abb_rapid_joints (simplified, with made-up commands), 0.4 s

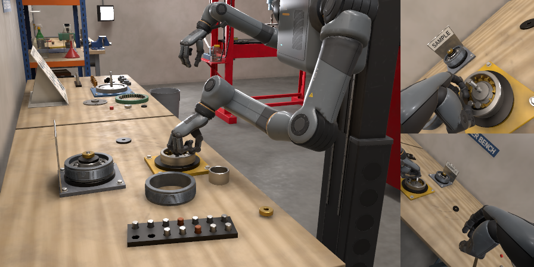R joints -35 48 46 134 79 -79 -15, 356 -467 267, 0 -1 -100, 95 33 0, 17, tips 17 30 124, 25 63 125, 6 63 125, -13 40 67. L joints 17 19 -65 106 -11 -90 80, 438 -10 50, -5 0 -100, -98 -19 5, 7, tips 18 -30 108, 25 -62 109, 6 -44 75, -13 -40 67. Torso joints 785. Camera 574 1158 492, -15 -94 -30, -99 15 0
T_ROB_R: MoveAbsJ [-34.5,48.4,45.5,133.9,79.2,-79.4,-14.9], v10, fine, tool0;
T_ROB_R: g_MoveTo 16.6;
T_ROB_R: Set_thumb [16.8,29.9,123.6];
T_ROB_R: Set_index [25.0,63.5,124.8];
T_ROB_R: Set_middle [5.6,62.6,125.0];
T_ROB_R: Set_ring [-13.1,40.4,66.8];
T_ROB_L: MoveAbsJ [16.9,19.1,-64.5,106.4,-11.0,-90.1,80.2], v10, fine, tool0;
T_ROB_L: g_MoveTo 6.7;
T_ROB_L: Set_thumb [17.8,-29.8,107.6];
T_ROB_L: Set_index [25.4,-62.4,108.6];
T_ROB_L: Set_middle [5.6,-43.5,74.6];
T_ROB_L: Set_ring [-13.1,-40.1,66.6];
Set_torso [785.2];

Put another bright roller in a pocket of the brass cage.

T_ROB_R: MoveAbsJ [-34.5,48.4,45.5,134.0,79.1,-79.5,-14.7], v10, fine, tool0;
T_ROB_R: Set_thumb [17.5,30.2,123.6];
T_ROB_R: Set_index [24.7,63.1,124.8];
T_ROB_R: Set_ring [-13.3,40.4,66.9];
T_ROB_L: MoveAbsJ [16.1,22.7,-61.4,112.5,-9.0,-91.4,76.5], v80, fine, tool0;
T_ROB_L: g_MoveTo 9.6;
T_ROB_L: Set_thumb [16.8,-27.8,107.6];
T_ROB_L: Set_index [25.4,-64.4,108.6];
T_ROB_L: Set_middle [5.6,-43.5,74.7];
T_ROB_L: Set_ring [-13.1,-40.1,66.8];
